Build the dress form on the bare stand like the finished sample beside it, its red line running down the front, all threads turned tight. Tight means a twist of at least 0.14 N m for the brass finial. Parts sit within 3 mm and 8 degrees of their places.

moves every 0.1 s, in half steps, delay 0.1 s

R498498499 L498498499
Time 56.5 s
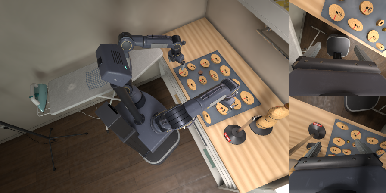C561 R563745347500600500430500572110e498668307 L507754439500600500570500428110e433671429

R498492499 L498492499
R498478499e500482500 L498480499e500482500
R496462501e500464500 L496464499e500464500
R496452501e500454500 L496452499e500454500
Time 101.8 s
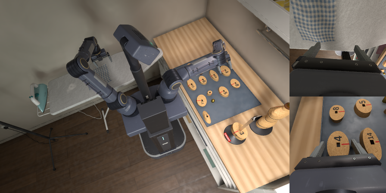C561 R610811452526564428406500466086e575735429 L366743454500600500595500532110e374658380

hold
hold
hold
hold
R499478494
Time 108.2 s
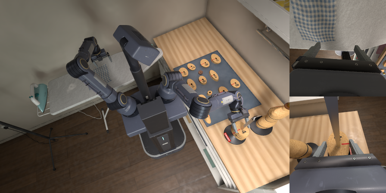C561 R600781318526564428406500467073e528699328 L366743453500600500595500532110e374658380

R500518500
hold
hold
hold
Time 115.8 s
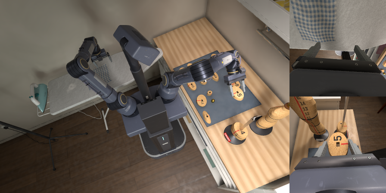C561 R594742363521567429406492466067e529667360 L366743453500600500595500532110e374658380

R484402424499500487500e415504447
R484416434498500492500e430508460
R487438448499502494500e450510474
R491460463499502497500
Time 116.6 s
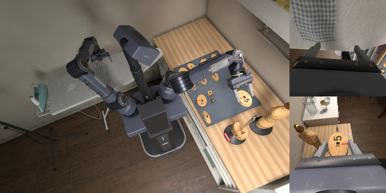C561 R589716343526564428406500466067e506668348 L366743453500600500595500532110e374658380

hold
hold
hold
R503500499
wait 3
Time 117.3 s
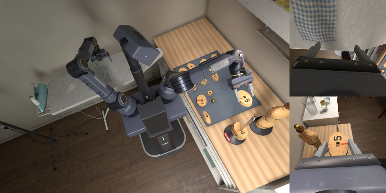C561 R590716343526564428406500466067e507668348 L366743453500600500595500532110e374658380

R505502482
R513502460
R523502434
R532504418500498500500e503522471
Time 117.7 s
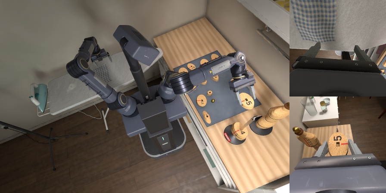C561 R592717338526564428406500466067e507668347 L366743453500600500595500532110e374658380

R533508411e505526467
R530512416e507526471
R520516441
R512520467
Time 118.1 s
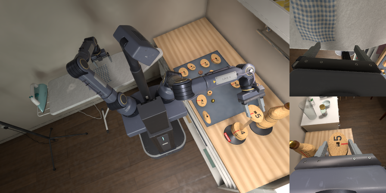C561 R598719320526565428406500465067e508673341 L366743453500600500595500532110e374658380

R506522485
R501524496
R500526500
R499526502
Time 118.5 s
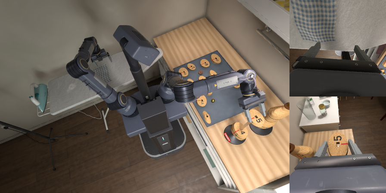C561 R599724317527564428406500465067e509675340 L366743453500600500595500532110e374658380

R500526500
R500530500
R500542500e510516485
R500560500e513522480
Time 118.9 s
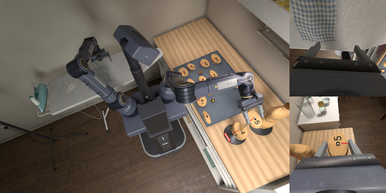C561 R599730318527564428406500465067e510676339 L366743453500600500595500532110e374658380

R499586497e522528479
R501598498e527532477
R500604500e533540476
R500608500e537546474
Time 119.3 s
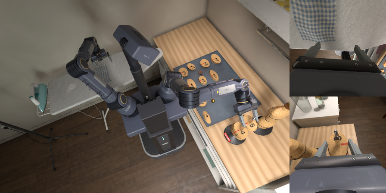C561 R599748318527564428406500465067e514682334 L366743453500600500595500532110e374658380

R500606500e537550474
R500604500e538554475
R500592500e533552479
R500572500e526544484
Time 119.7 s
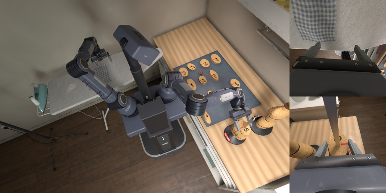C561 R599770318527564428406500465067e523692329 L366743453500600500595500532110e374658380

R500550500
R500530500500500500514
R500512500
hold
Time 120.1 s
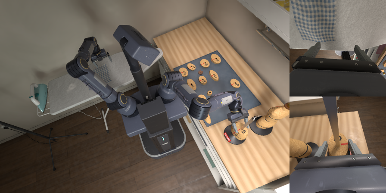C561 R599780317527564428406500465067e527699327 L366743453500600500595500532110e374658380

hold
hold
hold
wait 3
R492498519
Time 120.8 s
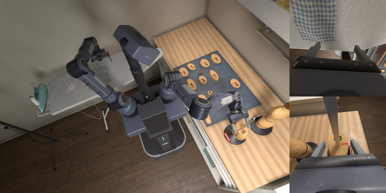C561 R600780317527564428406500465081e527700327 L366743453500600500595500532110e374658380

R484494542500500500492
R474492574e519490515
R465494597501500503500e533492522
R459496617499500509500e555494533
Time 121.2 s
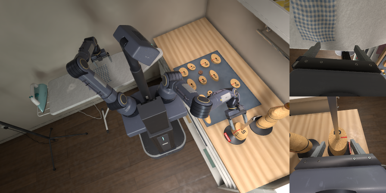C561 R596779326527564428406500465081e529698329 L366743453500600500595500532110e374658380

R455498627496500517500e577498547
R456502629494500523500e592506560
R456506629495500525500e596486589
R457506631497500522500e592468618
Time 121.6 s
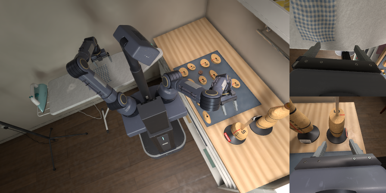C561 R588779351521565427407490465073e544698338 L366743453500600500595500532110e374658380

R456508629499500516500e579468629
R456510632500500510500e572484626
R457512631502500504500e562500619
R457516631504500498500e552504627
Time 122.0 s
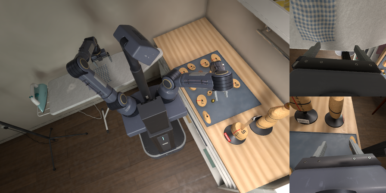C561 R579781378513566426409478464073e561693363 L366743454500600500595500532110e374658380

R459520632506500492500e547518626
R460522630506502485500e538526632
R460526627503502481500e533540633
R461532626502502479500e527556632
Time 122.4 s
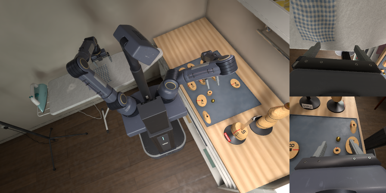C561 R570785406517567427408485464073e571696389 L366743454500600500595500532110e374658380

R461540618503502481500e510558635
R464546611503500485500e499558627
R468548597502500489500
R476540568
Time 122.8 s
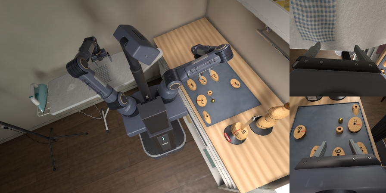C561 R562793431525564428406498465073e574708418 L366743454500600500595500532110e374658380

R484530545
R492514519
hold
hold
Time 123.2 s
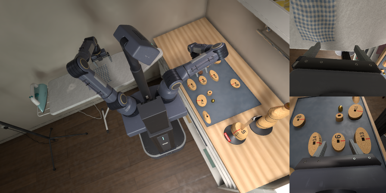C561 R559800442526564428406500465073e573717428 L366743454500600500595500532110e374658380

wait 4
R499498497
hold
hold
R502508487
R507520476
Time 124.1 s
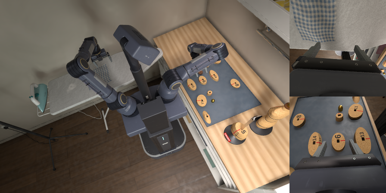C561 R559800442526564428406500465073e573717428 L366743454500600500595500532110e374658380

R511532466
R511540466
R508540474
R503534485
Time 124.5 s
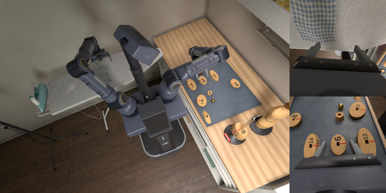C561 R561806436526564428406500465073e575720425 L366743454500600500595500532110e374658380

R500518493
hold
R499498497
R499498497500500500481
hold
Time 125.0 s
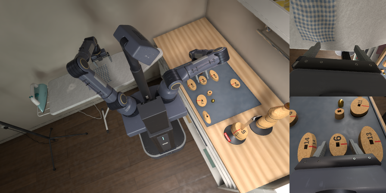C561 R562811435526564428406500465073e576723425 L366743454500600500595500532110e374658380

hold
hold
hold
hold
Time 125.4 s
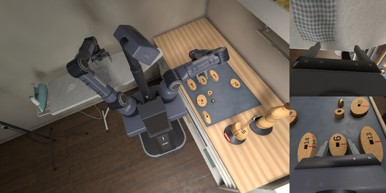C561 R562811435526564428406500465059e576723425 L366743454500600500595500532110e374658380

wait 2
R501480496
R503456492
R509428480502500501500
R515410464503502502500
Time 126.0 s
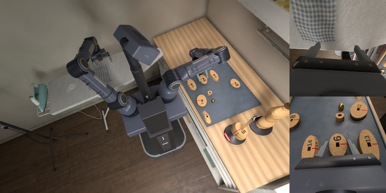C561 R562805434526564428406500465059e576720423 L366743454500600500595500532110e374658380

R523400445507502507500
R528404430508500513500
R532410420509500518500
R531420419510502521500
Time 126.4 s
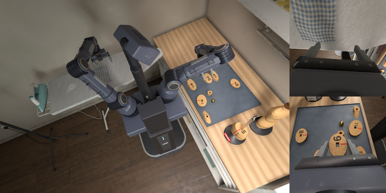C561 R567785422522570432406495465059e572698406 L366743454500600500595500532110e374658380

R532422413505502521500
R530426409502502518500
R531424405495504518500
R531422400490504515500
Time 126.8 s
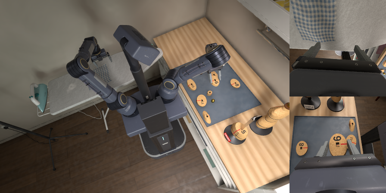C561 R574769404510575435407483466059e555676387 L366743454500600500595500532110e374658380

R535418395486502510500
R532418396485502504500e432458476
R530420399487500498500e438468470
R528422401488500492500e437478457
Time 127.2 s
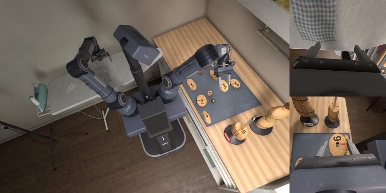C561 R581752384504569428408474470059e539665380 L366743454500600500595500532110e374658380

R528420398492498483500e430490433
R528416398498496474500e424502410
R522412399501496470500e416510402
R521412398503496471500e413518407
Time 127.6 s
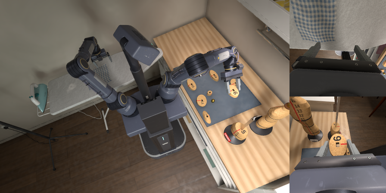C561 R587735363515566426406486468059e525662366 L366743454500600500595500532110e374658380

R516420405503496478500e424522427
R513430417503498485500e438520449
R508448438e461514469
R503466456499500497500
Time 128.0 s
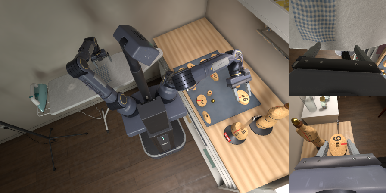C561 R590719345526565428406500466059e509666351 L366743453500600500595500532110e374658380

R501484477
hold
hold
hold
hold
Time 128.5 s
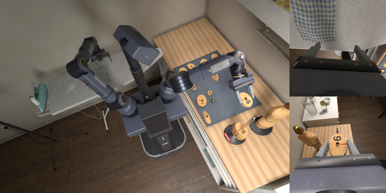C561 R590716341526564428406500466059e506667348 L366743453500600500595500532110e374658380

hold
R501502503
hold
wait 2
R506500480
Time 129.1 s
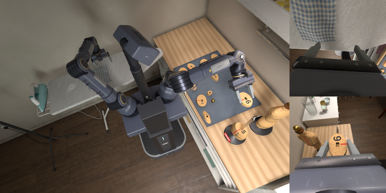C561 R591717341526564428406500466059e506667349 L366743453500600500595500532110e374658380

R515502457
R524504429
R531506412e505522472
R532510413e507526468
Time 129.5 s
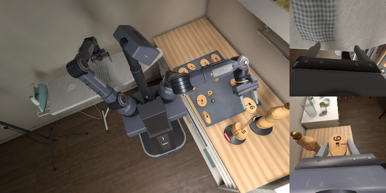C561 R594717330526565428406500466059e506669347 L366743453500600500595500532110e374658380

R525516430e508522474
R515520457e507516483
R507524478
R502526494
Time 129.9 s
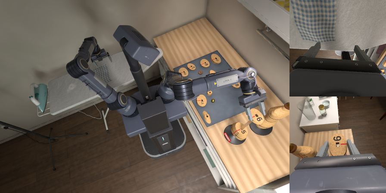C561 R599721318526565428406500466059e508673341 L366743453500600500595500532110e374658380

R501526498
R500526500
R499526502
R499530502
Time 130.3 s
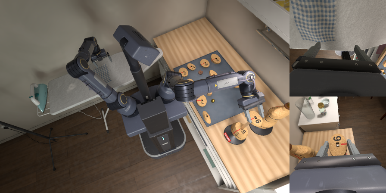C561 R599727317526564428406500466059e509675340 L366743453500600500595500532110e374658380

R500538500
R498556499e514518483
R499578497e520528477
R501598498e528534476
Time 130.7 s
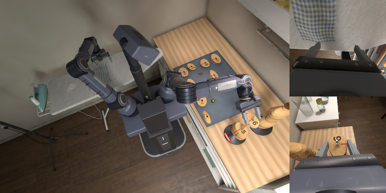C561 R599737317526564428406500466059e511677338 L366743453500600500595500532110e374658380

R500608500e536540476
R500610500e540546474
R500610500e541552472
R500598500e537550477
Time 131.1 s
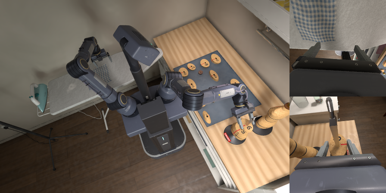C561 R599759317526564428406500466059e519685333 L366743453500600500595500532110e374658380

R499580502e531544480
R499556502
R500532500500500500514
R500516500
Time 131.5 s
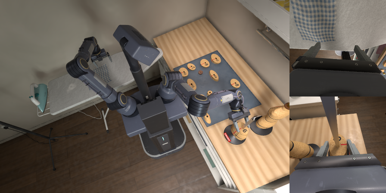C561 R599775317526564428406500466059e525694329 L366743453500600500595500532110e374657380

hold
hold
hold
hold
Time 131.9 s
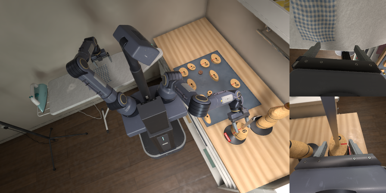C561 R599776317526564428406500466073e526696329 L366743453500600500595500532110e374658380

hold
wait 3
R498496499
hold
hold
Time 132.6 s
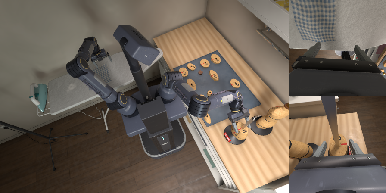C561 R599776317526564428406500466073e526696329 L366743453500600500595500532110e374658380

hold
R492498519
R485498543500500500495
R475498572e517492514
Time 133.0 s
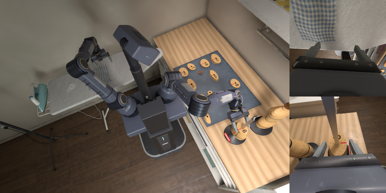C561 R598775320526564428406500466073e526695329 L366743453500600500595500532110e374658380

R467500596e530494520
R460504616497498501500e550496529
R457506623494498501500e571504538
R457510623492496502500e587514549
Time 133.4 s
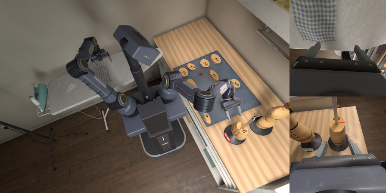C561 R591776340527563428406500465068e533693333 L366743453500600500595500532110e374658380

R455514627492496502500e599506575
R455514627492494504500e602484613
R455514624495494504500e592476632
R454516626499494504500e578484635
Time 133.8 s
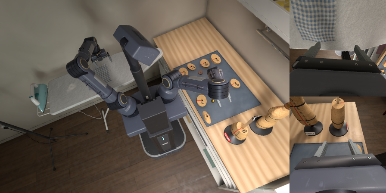C561 R582779367529559425408496461068e552693349 L366743453500600500595500532110e374658380

R452518627506494506500e563498628
R451518629510494507500e550500623
R452518627513494506500e541512610
R452518627515492506500e534522600
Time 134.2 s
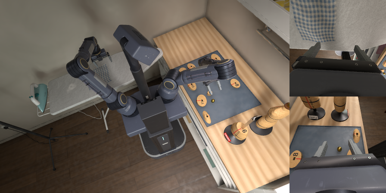C561 R572782394531563429410495456068e566692376 L366743454500600500595500532110e374658380

R451520626515490506500e524522603
R450520628514490505500e522534609
R449518625512490501500e514534615
R449518625508488498500e501534626
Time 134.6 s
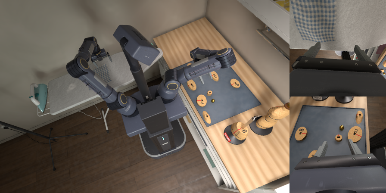C561 R562786420534571438414497450068e572697399 L366743454500600500595500532110e374658380

R449518625504488498500e490542633
R450518621498488496500e473540636
R450520621496488492500e462550638
R450522616494490491500e456564625
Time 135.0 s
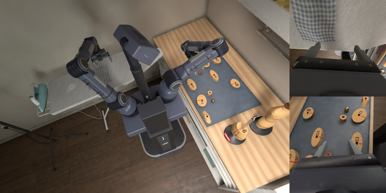C561 R552790447541570441418499442068e570706427 L366743454500600500595500532110e374658380

R450526613493492493500e449572615
R450528606493494496500
R455528595497496498500
R467524570
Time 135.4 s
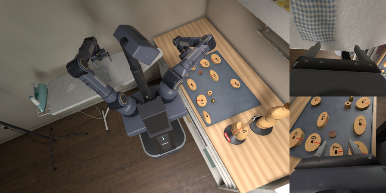C561 R541796470547565440421500439068e560719451 L366743454500600500595500532110e374658380

R480518544501498498500
R491510520
hold
hold
